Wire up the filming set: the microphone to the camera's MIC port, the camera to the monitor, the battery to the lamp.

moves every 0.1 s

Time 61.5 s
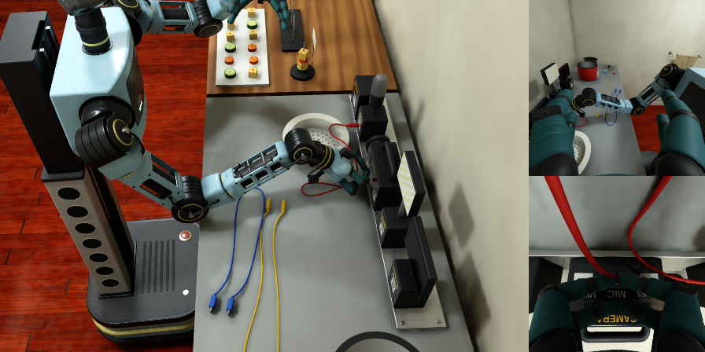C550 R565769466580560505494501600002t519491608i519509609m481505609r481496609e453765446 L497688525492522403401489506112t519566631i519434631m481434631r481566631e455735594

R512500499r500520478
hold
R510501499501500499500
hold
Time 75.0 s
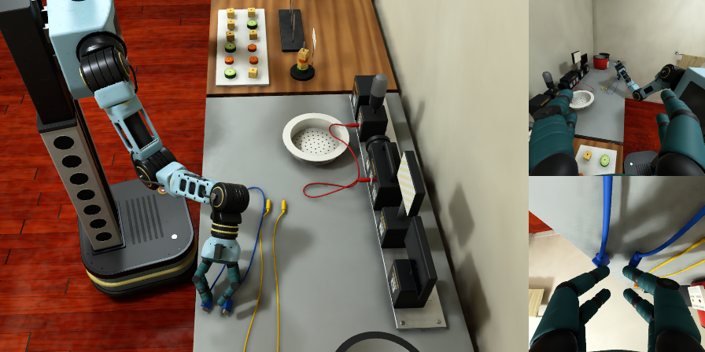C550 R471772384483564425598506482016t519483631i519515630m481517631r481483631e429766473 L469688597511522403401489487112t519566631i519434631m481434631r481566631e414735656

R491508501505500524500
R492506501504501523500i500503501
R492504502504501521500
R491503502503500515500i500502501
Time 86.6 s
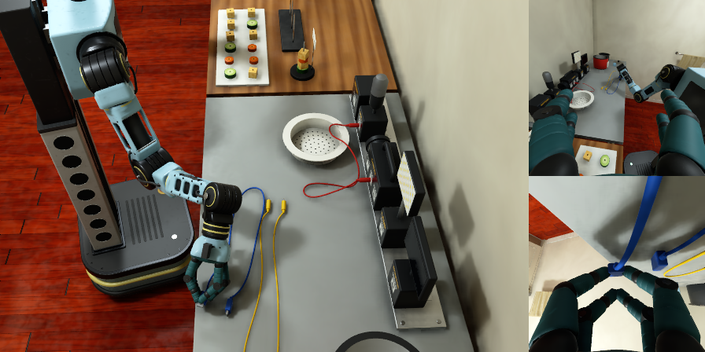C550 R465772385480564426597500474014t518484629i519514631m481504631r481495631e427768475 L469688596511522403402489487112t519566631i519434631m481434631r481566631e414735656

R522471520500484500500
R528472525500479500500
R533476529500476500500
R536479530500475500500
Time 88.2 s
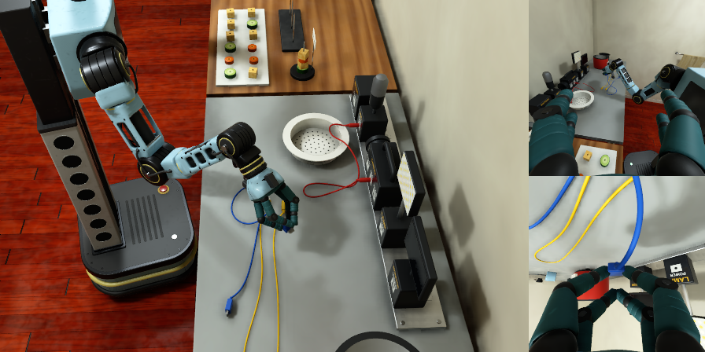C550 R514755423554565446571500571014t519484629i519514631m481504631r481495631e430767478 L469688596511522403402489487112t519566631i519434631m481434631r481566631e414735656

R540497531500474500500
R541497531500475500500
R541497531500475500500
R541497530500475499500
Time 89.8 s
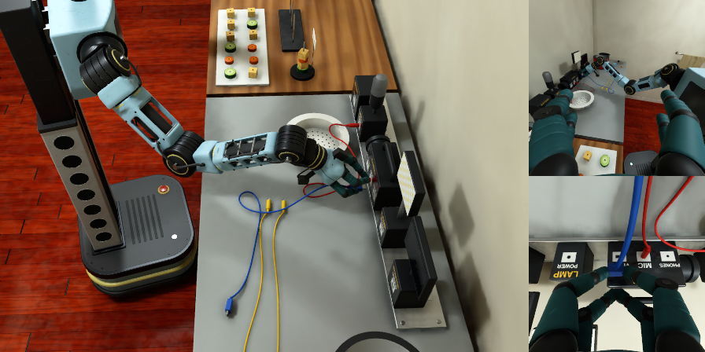C550 R557756452577564503497500600014t518484629i519514631m481504631r481495631e449753473 L469688596511522403402489487112t519566631i519434631m481434631r481566631e414735656

hold
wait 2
Rt501525489m500488492r500511492
Rm500509501r500490501
Rm500519505r500481505
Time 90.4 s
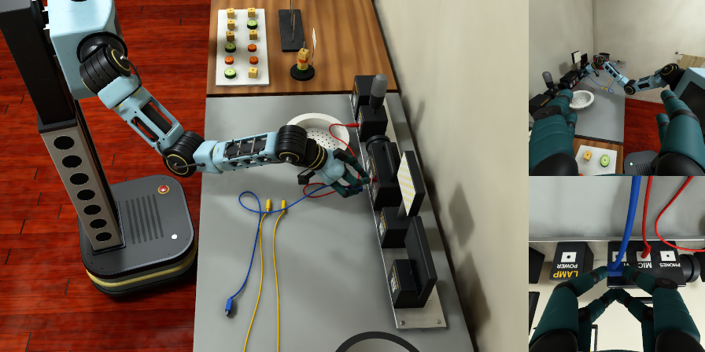C550 R557756452577564503497500600014t519483630i519513630m481506630r481493630e449753473 L469688596511522403402489487112t519566631i519434631m481434631r481566631e414735656

Ri500459467m500519505r500481505
Rt500527487i500460468m500519504r500481504
Rm500519502r500481502
Rm500520501r500480501
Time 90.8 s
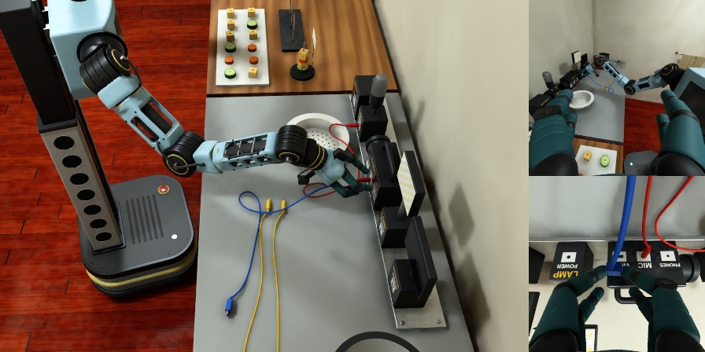C550 R557756452577564503497500600014t519482631i519512630m481528636r481470636e449753473 L469688596511522403402489487112t519566631i519434631m481434631r481566631e414735656

Rt499528487m500520500r500480499
Rm500520498r500480498
Ri500460469m500520496r500480496
Rm500519495r500481495
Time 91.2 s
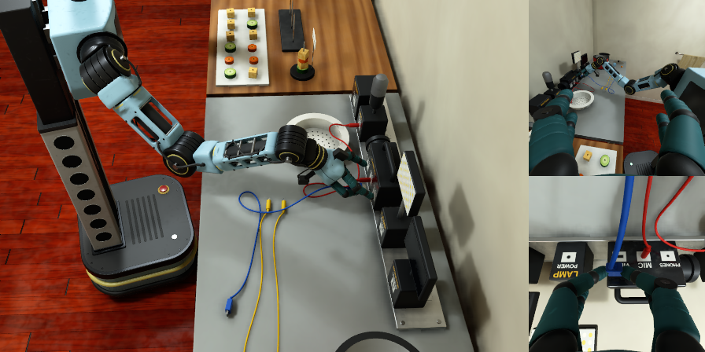C550 R557756452577564503497500600014t518482631i519512630m481552635r481446635e449753473 L469688596511522403402489487112t519566631i519434631m481434631r481566631e414735656

Rm500519493r500481493
hold
hold
R499505502
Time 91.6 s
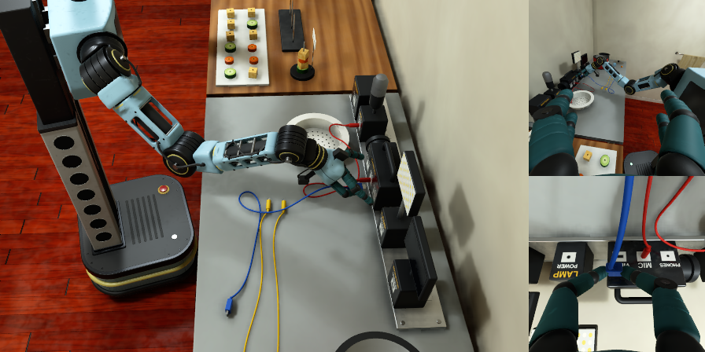C550 R557756452577564503497500600014t518482631i519512630m481570629r481429629e449753473 L469688596511522403402489487112t519566631i519434631m481434631r481566631e414735656

R501511503499501500500
R504520505499502500500
R507526506499503500500
R509525505499503500500
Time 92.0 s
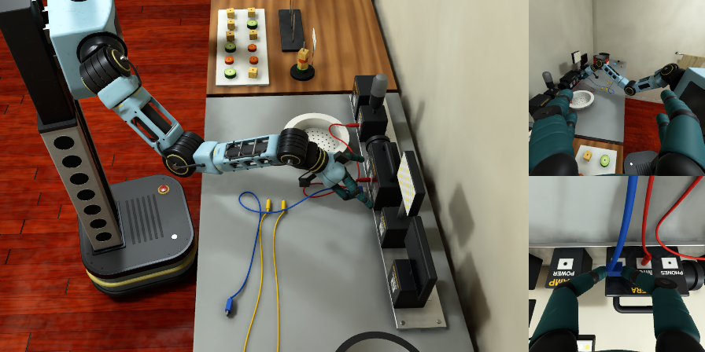C550 R558761453576564501498500600014t518482631i519512630m481571628r481427628e449754474 L469688596511522403402489487112t519566631i519434631m481434631r481566631e414735656

R511520505
R511512503499502500500
R510505502
R509500501
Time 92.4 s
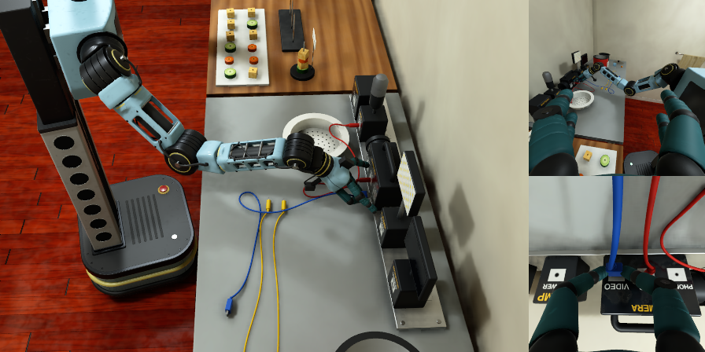C550 R562767454576565499501501600014t518482631i519512630m481571628r481427628e450753476 L469688596511522403402489487112t519566631i519434631m481434631r481566631e414735656

R508499501500500499500
R506499501500500496500m500516491r500483489
R507499501500500492500m500517489e499504507
R506499502500501491500m500516489r500486490
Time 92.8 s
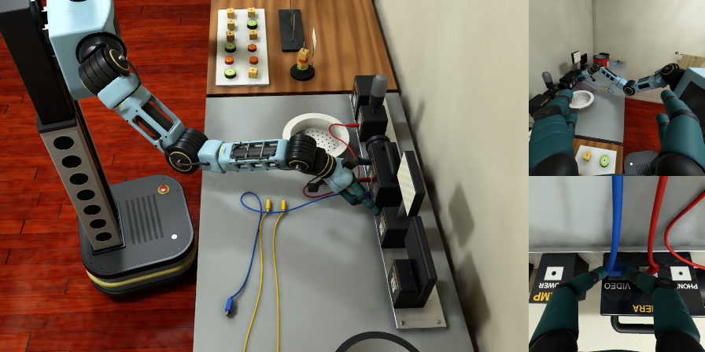C550 R564767454578562499500501600014t518482631i519512630m481582622r481416621e451753476 L469688596511522403401489487112t519566631i519434631m481434631r481566631e414735656

R506499501500501491500m500511491r500492494
R508500501m500507494
R510502500m500503498
R512502500
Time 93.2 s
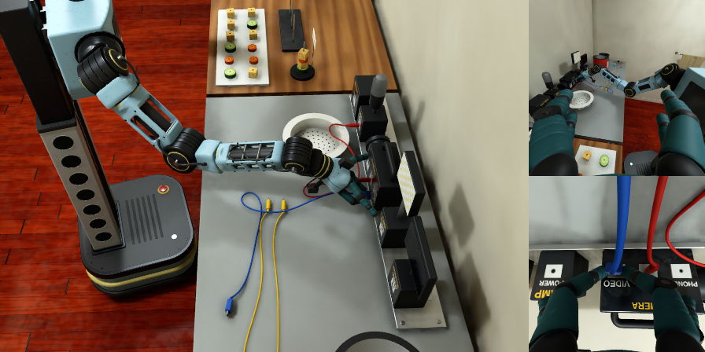C550 R564766454582557498501501600014t519482631i519512630m481591615r481408615e450754477 L468688596511522403401489487112t519566631i519434631m481434631r481566631e414735656

R512502500
R508501500
Rm500497503
Rm500496504
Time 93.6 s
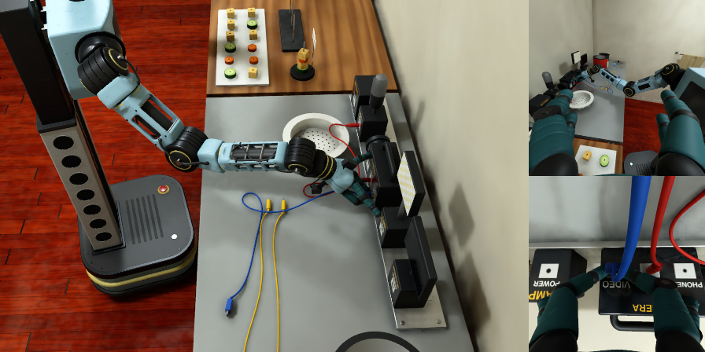C550 R566766454582557499500501600014t519482631i519512629m481593614r481408615e451753477 L468688596511522403401489487112t519566631i519434631m481434631r481566631e414735656

Rm500495505
Rm500494505
hold
Rm500497502
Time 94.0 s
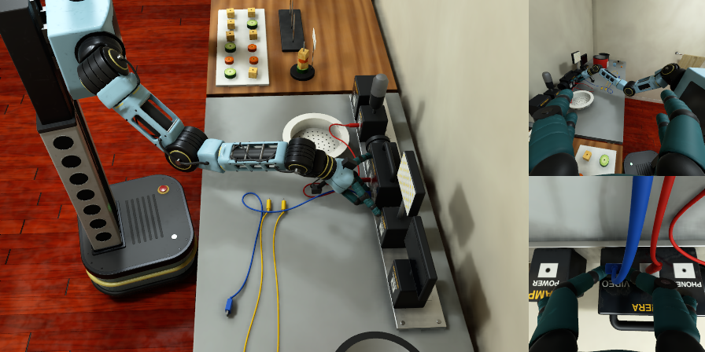C550 R566766454582557499500501600014t519482631i519512629m481592615r481408615e451753477 L468688597511522403401489487112t519566631i519434631m481434631r481566631e414735656

hold
hold
R503501500
R500501500
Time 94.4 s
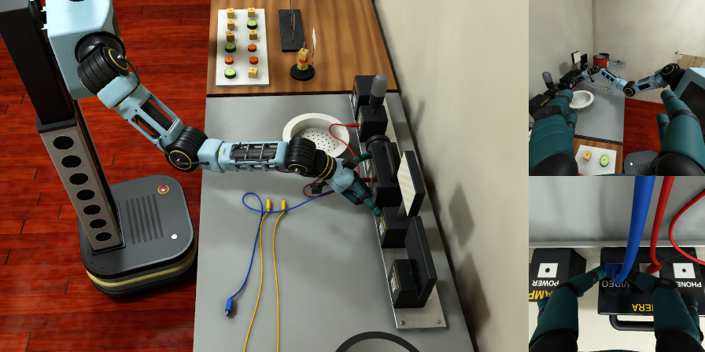C550 R566766454582557499500501600014t519482631i519512629m481592614r481408615e451753477 L468688597511522403401489487112t519566631i519434631m481434631r481566631e414735656

R497500500
R495499499m500500501
R495499499
Rm500499502
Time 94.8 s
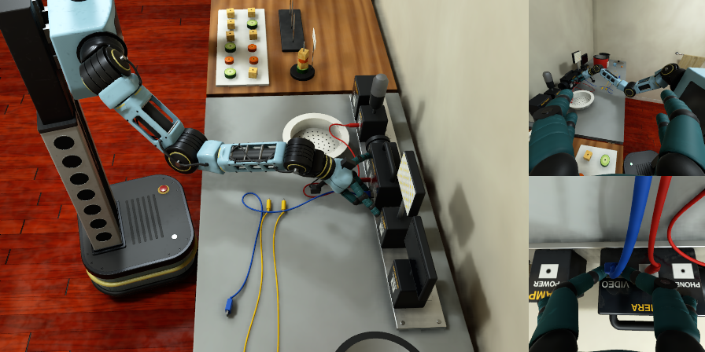C550 R565767454583556499500501600014t518481631i519511629m481592615r481408615e450755477 L469688597511522403402489486112t519566631i519434631m481434631r481566631e414735656

Rm500499501
hold
hold
hold
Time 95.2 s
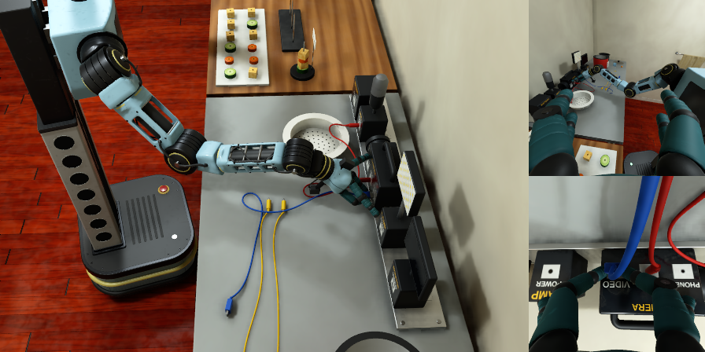C550 R565766454583556499501501600014t518481631i519511629m481591616r481408615e449755477 L469688596511522403402489487112t519566631i519434631m481434631r481566631e414735656

hold
hold
R492497501500500501500
R484493500500500503500
R478484500500500506500
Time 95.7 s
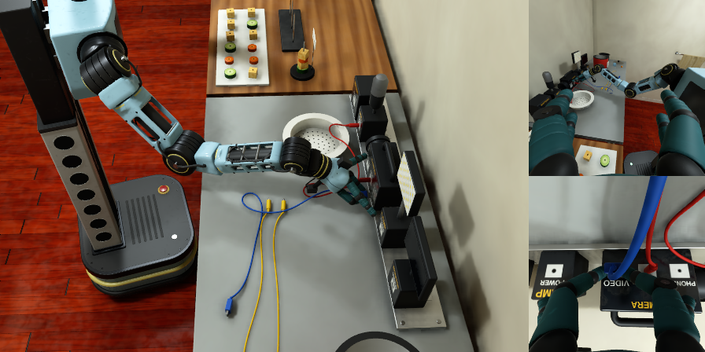C550 R562766454582557499501501600014t518481631i519511629m481591616r481408615e448756477 L469688596511522403402489487112t519566631i519434631m481434631r481566631e414735656

R475475500500500508500
R478470500500500507500
R484474500500500506500
R491483500
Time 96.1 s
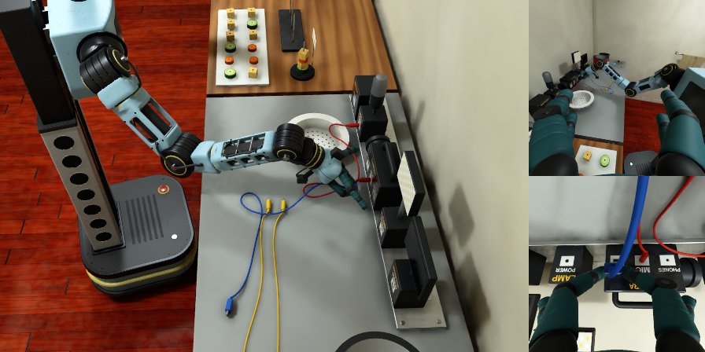C550 R556758454578563498501502600014t518481631i519511629m481591616r481408615e447755475 L469688596511522403401489487112t519566631i519434631m481434631r481566631e414735656

R496490500
hold
hold
R498498501
hold
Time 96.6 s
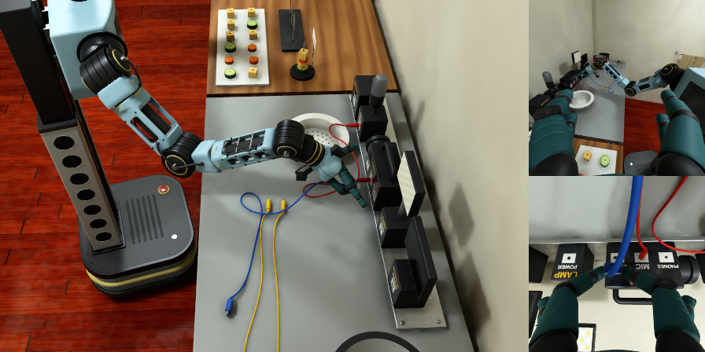C550 R556756454577564498501501600014t518481631i519511629m481591616r481408615e448754474 L469688596511522403402489487112t519566631i519434631m481434631r481566631e414735656

hold
hold
hold
hold
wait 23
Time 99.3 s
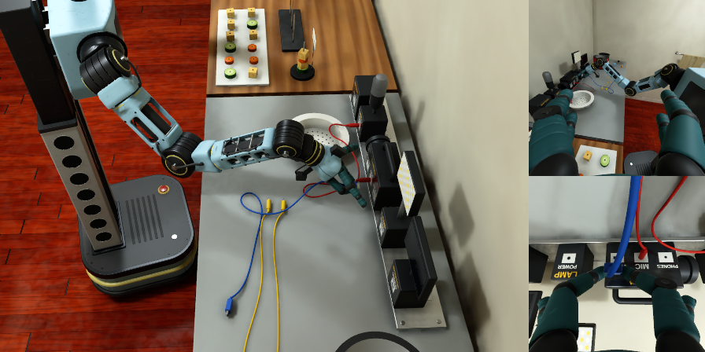C550 R556756454577564499501501600014t518481631i519511629m481591616r481408615e448755474 L469688596511522403402489487112t519566631i519434631m481434631r481566631e414735656

hold
hold
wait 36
R501505501500499498500
R504512501500499496500
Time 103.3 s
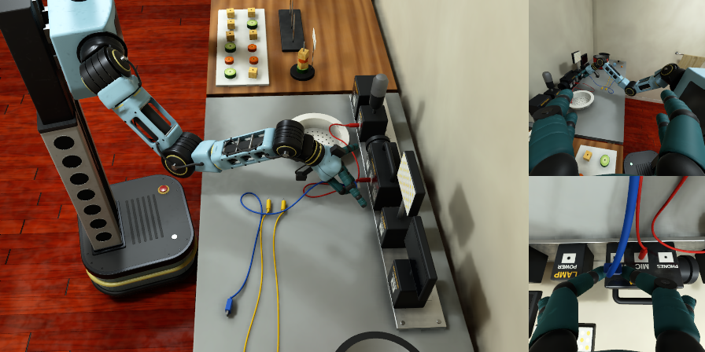C550 R556756454577564499501501600014t518481631i519511629m481591616r481408615e448755474 L469688596511522403402489487112t519566631i519434631m481434631r481566631e414735656

R509521502500498492500e494509509
R513527502500498489500
R516525501500498489500
R516520502500499490500
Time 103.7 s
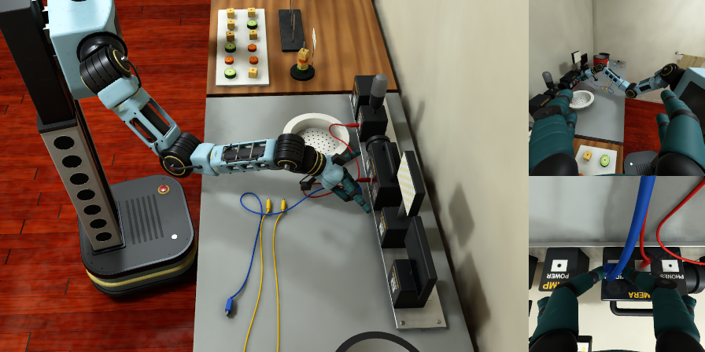C550 R560764454583556501498501600014t518481631i519511629m481591616r481408615e446757476 L469688596511522403402489487112t519566631i519434631m481434631r481566631e414735656

R514511501
R511505501
R509501501500500498500
R508500500
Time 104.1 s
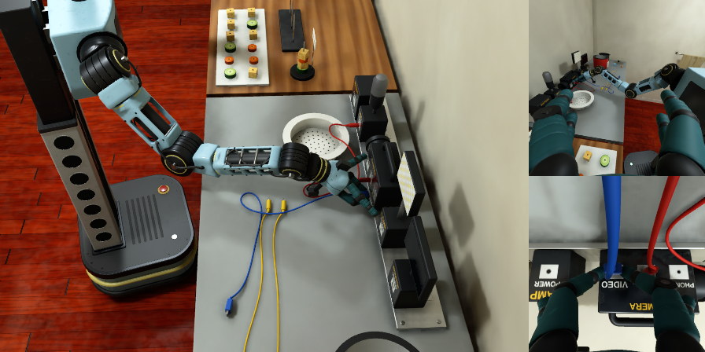C550 R564767454586552501498501600014t518481631i519511629m481591616r481408615e447757477 L469688596511522403402489487112t519566631i519434631m481434631r481566631e414735656

R506499500
R505499500
R505500501
R505500501
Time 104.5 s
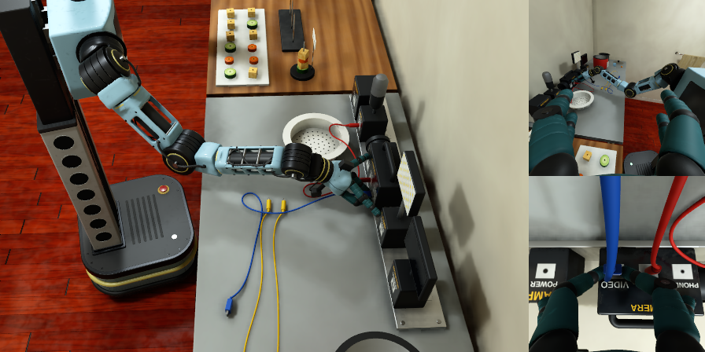C550 R566767454586552501498501600014t518481631i519511629m481591616r481408615e448755477 L468688596511522403401489487112t519566631i519434631m481434631r481566631e414735656

hold
R504500500
hold
Rm500501499
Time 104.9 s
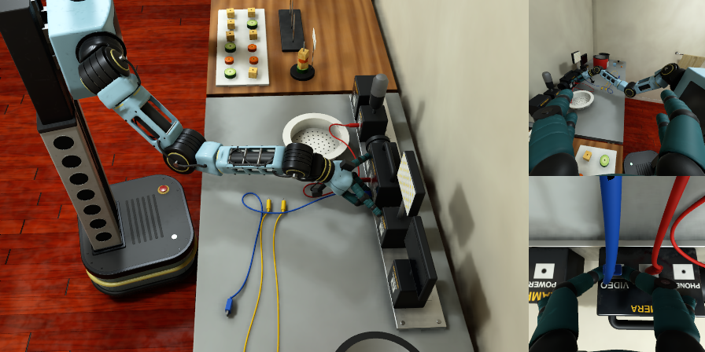C550 R567767454586552501498501600014t518481631i519511629m481592616r481408615e449755477 L469688596511522403401489487112t519566631i519434631m481434631r481566631e414735656

Rm500503497
Rm500503497
hold
hold
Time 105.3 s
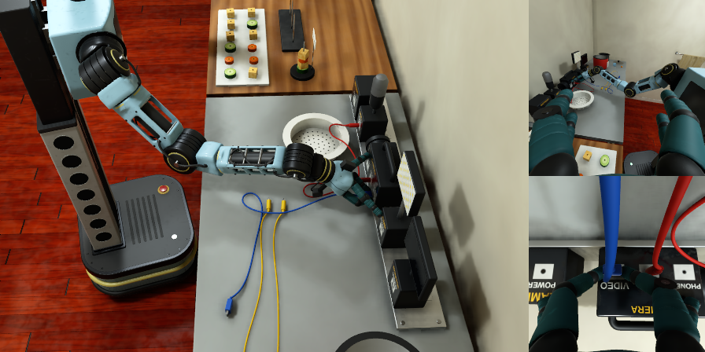C550 R567767454586552501498501600014t518481631i519511629m481595613r481408615e449755477 L469688596511522403401489487112t519566631i519434631m481434631r481566631e414735656

hold
R500499501500500500500m500499502
R498499501
hold
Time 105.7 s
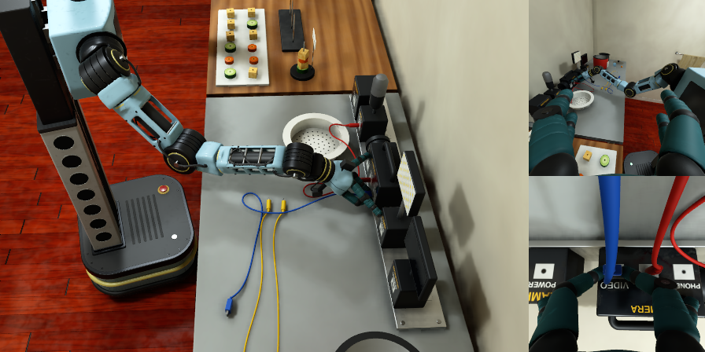C550 R566767454585552501498501600014t518481631i519511629m481594614r481408615e449755477 L469688596511522403402489487112t519566631i519434631m481434631r481566631e414735656

hold
hold
hold
Rt500526489i500464474m500499501
Rt500492500i500496496
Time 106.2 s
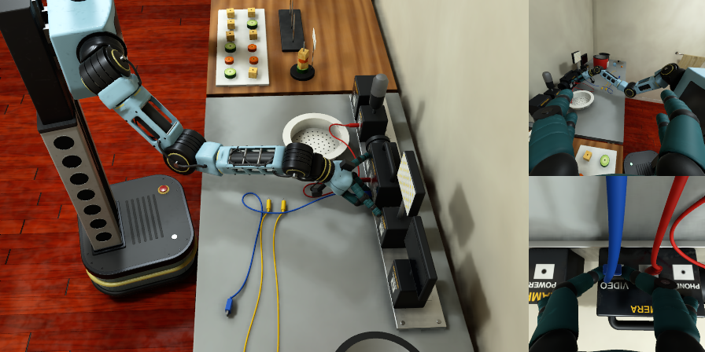C550 R566767455585552501498501600014t518481631i519511629m481593614r481408615e449755477 L469688596511522403402489487112t519566631i519434631m481434631r481566631e414735656

Rt500485499i500507498
Rt500483498i500507498
Rt500491499i500508499m500500499
R499501499t500504500i500512501m500502498
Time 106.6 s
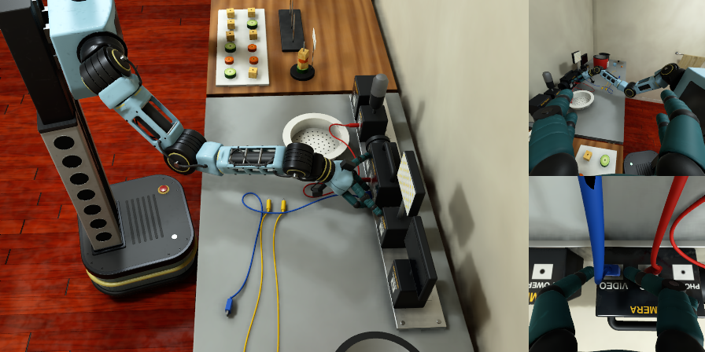C550 R567767455585552501498501600037t518465630i519517627m481593614r481408615e449755477 L469688596511522403402489487112t519566631i519434631m481434631r481566631e414735656

Rt500509501i500508502m500500499
Rt500509501i500505502m500498502
Ri500501502m500499501
Ri500501503m500499501
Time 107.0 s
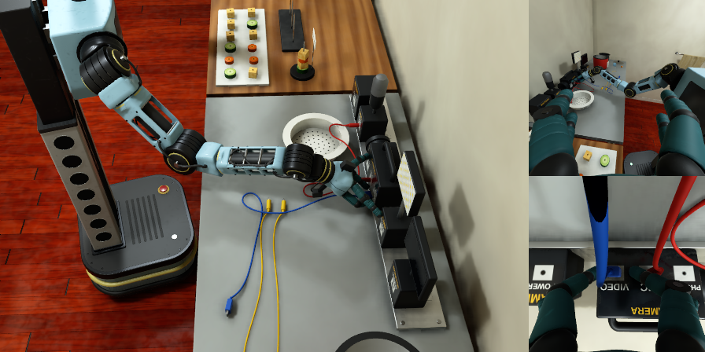C550 R567768454585552501498501600033t518475631i519524629m481594614r481408615e449755477 L469688596511522403402489487112t519566631i519434631m481434631r481566631e414735656

Ri500500503m500497502
Ri500500503m500498502
Rm500498502
Ri500500499m500498503
R499499501500500500500i500500498m500497503
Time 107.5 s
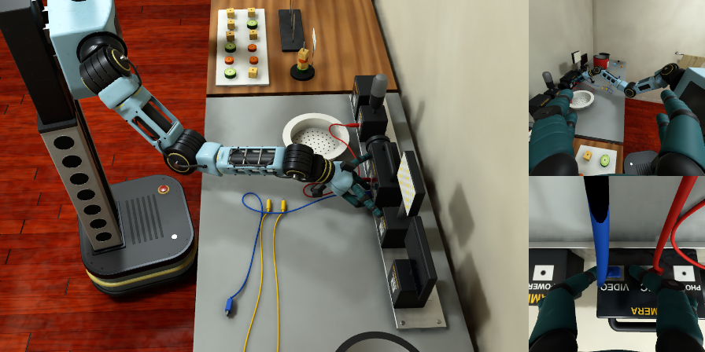C550 R567768454585552501498501600032t518475631i519524632m481593615r481408615e449755477 L469688596511522403402489487112t519566631i519434631m481434631r481566631e414735656

R498499500
R492498499m500498501
R484498498m500502498
R480498497m500501499
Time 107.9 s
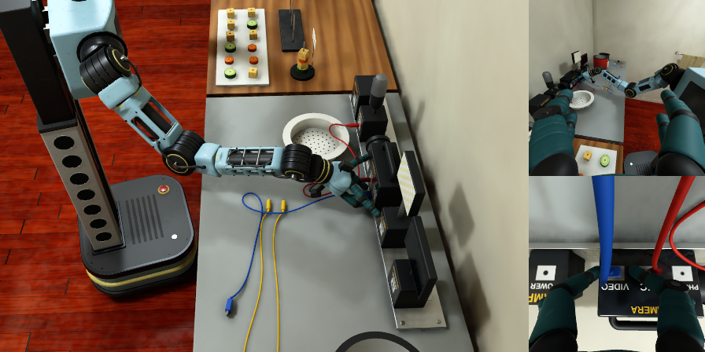C550 R565767454585552501498501600032t518475631i519524630m481591616r481408615e447756477 L469688596511522403402489487112t519566631i519434631m481434631r481566631e414735656

R480497498m500501499
R484497499t500501500i500500501
R488498500
hold
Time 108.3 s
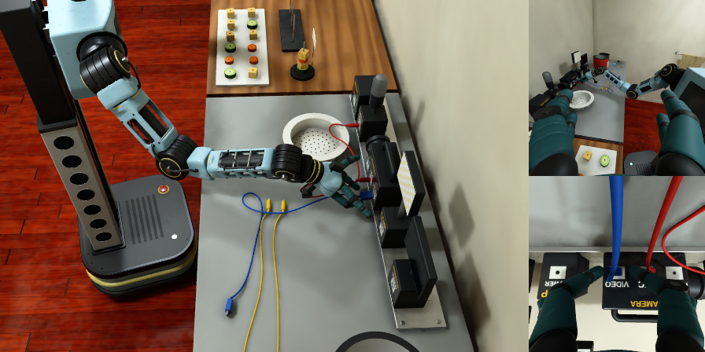C550 R560767453585552501498501600032t518476631i519524631m481592615r481408615e443759476 L469688596511522403401489487112t519566631i519434631m481434631r481566631e414735656

R496500500
hold
hold
hold
Rt500508500i500492500
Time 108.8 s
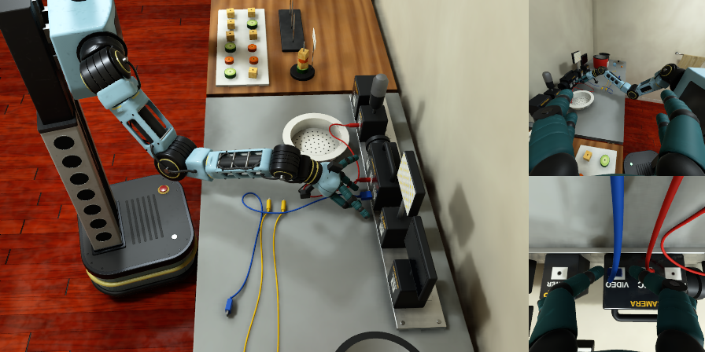C550 R559767453585552501498501600031t518476631i519523631m481592615r481408615e442760476 L469688596511522403402489487112t519566631i519434631m481434631r481566631e414735656

Rt500513500i500490501
Ri500490500
Ri500493500
hold
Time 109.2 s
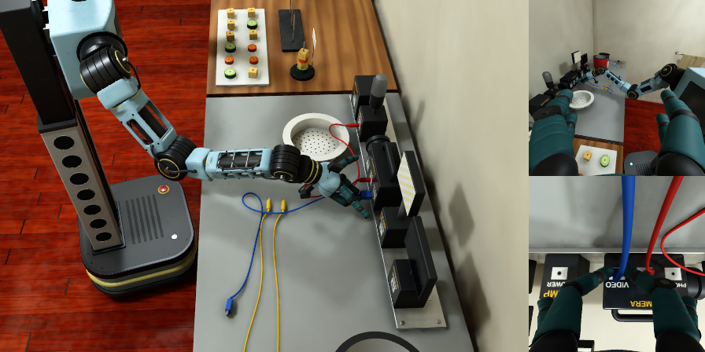C550 R559767453585552501498501600008t518489631i519513631m481592615r481408615e442760476 L469688596511522403402489487112t519566631i519434631m481434631r481566631e414735656

hold
hold
Ri500499500
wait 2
R502498501
R505499501
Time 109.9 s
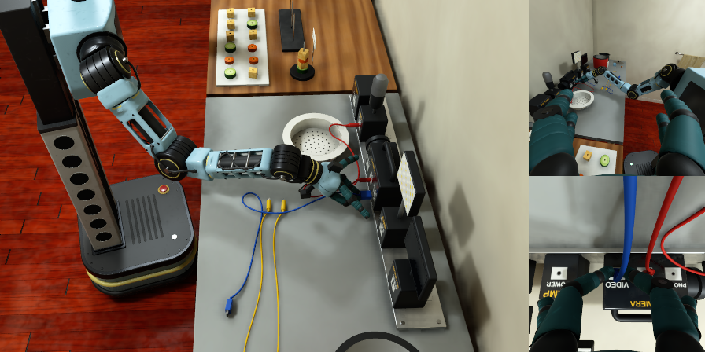C550 R559767453585552501498501600006t518489631i519511631m481592615r481408615e443760476 L469688596511522403402489487112t519566631i519434631m481434631r481566631e414735656

R507499501e509495504
R508499500
R510500500
R511501500t501500500
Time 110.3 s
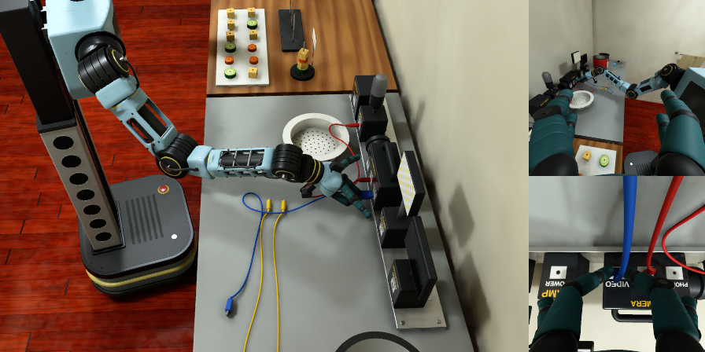C550 R560767453585553501498501600006t518489631i519511631m481592615r481408615e444759476 L468688596511522403401489487112t519566631i519434631m481434631r481566631e414735656

Ri500501501
Rt501499501
R508501500t499499502
hold
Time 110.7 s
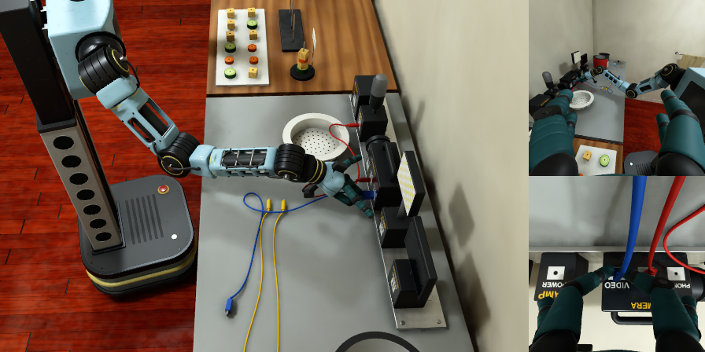C550 R561767453585553501497501600005t519490631i519510630m481592615r481408615e446758476 L468688596511522403401489487112t519566631i519434631m481434631r481566631e414734656

hold
Rt498499499
Rt498498499
R504500500t497497499i500502502
R502499500i500503503
R500499500i500504503
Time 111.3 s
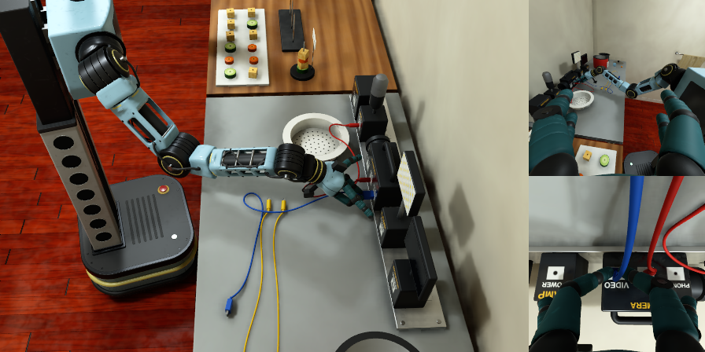C550 R561767454585553502497501600005t517488630i519509631m481592615r481408615e445758477 L469688597511522403401489487112t519566631i519434631m481434631r481566631e414734656

R498499500t499498502i500505503
R498499500
Rt503502501i500502500
Rt504502501i500502499
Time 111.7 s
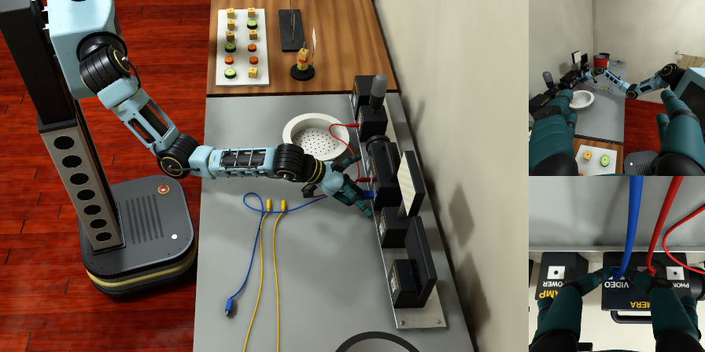C550 R561767454585552501498501600007t518489631i519511632m481592615r481408615e445759477 L469688597511522403402489486112t519566631i519434631m481434631r481566631e414735656

Rt505503500i500501498
Rt504503500i500501498
Rt501502499i500500499
Rt498501499i500499500
Rt494499498i500499501
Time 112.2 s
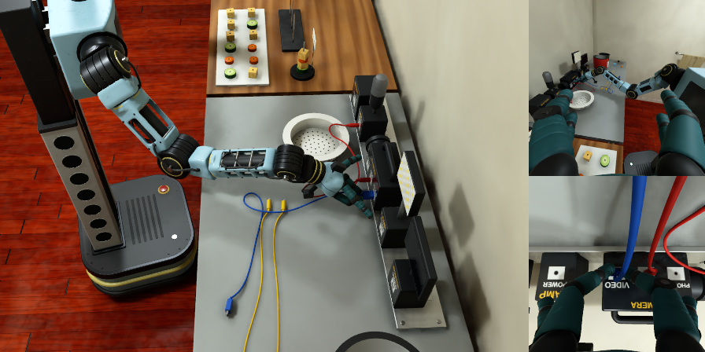C550 R561767453585552501498501600006t521490631i519512630m481592615r481408615e444759477 L469688596511522403402489487112t519566631i519434631m481434631r481566631e414735656

Rt493499497
Rt493498497
Rt499506498i500488495
Rt503510499
